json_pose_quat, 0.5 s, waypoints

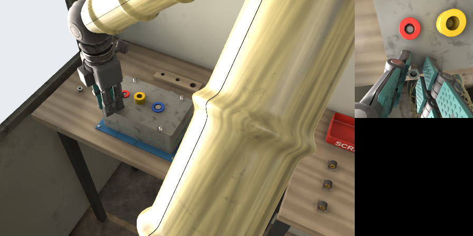R 613 -31 105, 0 -1 -100, -65 -76 1, 19. Camera 116 -295 707, 62 12 -77, 20 -98 0
{"arm": {"position": [0.613, -0.031, 0.105], "rotation": [0.004, 0.939, -0.344, -0.001], "gripper": 0.019}}

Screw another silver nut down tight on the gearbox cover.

{"arm": {"position": [0.641, 0.004, 0.135], "rotation": [0.004, 0.995, -0.098, -0.003]}}
